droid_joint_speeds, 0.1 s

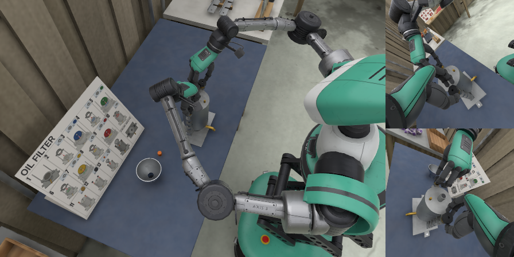R joints 102 54 -75 99 98 -68 -7, 556 -140 994, -1 1 -100, 61 80 0, 28, tips 8 25 123, 23 70 126, 6 66 124, -10 42 57, -22 42 51. L joints 95 19 -59 70 102 -90 -48, 553 -4 1004, 0 0 -100, 17 98 0, 29, tips 23 -24 124, 25 -67 125, 5 -68 125, -10 -43 56, -22 -41 51. Torso joints 184. Base. Camera 320 528 1810, 20 -48 -85, -93 -38 -1

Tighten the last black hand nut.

[0.00, -0.01, 0.00, -0.01, 0.00, 0.00, 0.00, 0.54, 0.005, 0.015, 0.000, 0.000, 0.000, 0.000, 0.000, 0.000, 0.000, 0.000, 0.008, 0.024, 0.010, -0.022, 0.013, 0.32, -0.03, 0.17, -0.25, 0.04, -0.22, 0.23, 0.55, 0.000, 0.000, 0.000, 0.000, 0.000, 0.000, 0.000, 0.000, 0.000, 0.000, -0.006, 0.034, 0.009, 0.012, 0.033, 0.000, 0.000, 0.000, 0.00]
